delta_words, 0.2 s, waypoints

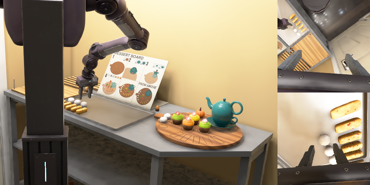R -265 597 1859, -14 97 19, -81 0 -59, 46. L -612 74 1822, 0 100 0, -99 0 -16, 110. Base. Camera 665, 2 29 96, 100 -5 0

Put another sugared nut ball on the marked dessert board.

R left 8 down 4 away 4 tipaway 0 L right 1 tipaway 0 B500500500
